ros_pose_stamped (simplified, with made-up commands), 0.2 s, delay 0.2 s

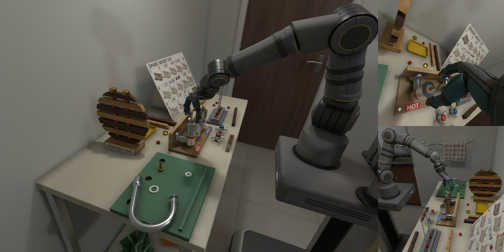R 505 33 151, -1 -1 -100, 76 -65 0, 58, tips 13 4 104, 20 74 105, 5 75 105. Base. Camera 303 693 493, 27 -83 -49, -94 -34 6
pose: {position: {x: 0.5048, y: 0.0329, z: 0.1511}, orientation: {x: 0.908, y: 0.418, z: -0.004, w: 0.002}}
gripper: {position: 0.0582}
thumb: {thumb_x: 0.0131, thumb_y: 0.0036, thumb_z: 0.1043}
index: {index_x: 0.0204, index_y: 0.0740, index_z: 0.1050}
middle: {middle_x: 0.0055, middle_y: 0.0748, middle_z: 0.1050}
base: {forward: 0.0000, left: 0.0000, turn_left: 0.000}

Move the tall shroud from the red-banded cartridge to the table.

pose: {position: {x: 0.5051, y: 0.0323, z: 0.1425}, orientation: {x: 0.909, y: 0.416, z: -0.002, w: 0.000}}
gripper: {position: 0.0563}
thumb: {thumb_x: 0.0131, thumb_y: 0.0061, thumb_z: 0.1043}
index: {index_x: 0.0204, index_y: 0.0721, index_z: 0.1050}
middle: {middle_x: 0.0055, middle_y: 0.0724, middle_z: 0.1050}
base: {forward: 0.0000, left: 0.0002, turn_left: 0.000}
